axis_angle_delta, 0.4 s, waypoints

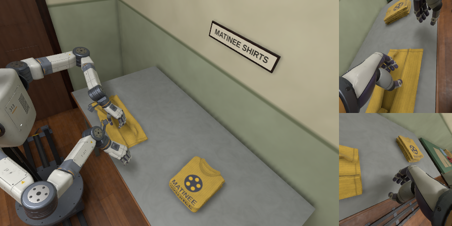R 569 -144 81, 3 4 -100, 97 -25 1, 38, tips 15 21 124, 21 73 126, 4 74 126, -13 74 122, -28 76 109. L 529 84 82, -4 -4 -100, -92 39 3, 37, tips 15 -21 124, 21 -73 125, 4 -73 126, -13 -74 122, -28 -76 109. Base. Camera 661 -752 1026, 15 69 -71, 99 -13 8

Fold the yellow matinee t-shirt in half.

right position: -0.7 5.5 0.1; rotation: 0.13 -0.05 -0.99 20.0; gripper: 4.1; thumb: 0.0 -0.1 0.0; index: 0.0 0.1 0.0; middle: 0.0 0.1 0.0; ring: 0.0 0.2 0.0; little: 0.0 0.1 0.0
left position: 8.3 -2.9 0.1; rotation: -0.10 0.06 -0.99 27.9; gripper: 4.1; thumb: 0.0 0.2 0.0; index: 0.0 -0.2 0.0; middle: 0.0 -0.2 0.0; ring: 0.0 -0.1 0.0; little: 0.0 -0.1 0.0
base: 0.0 0.0 0.0
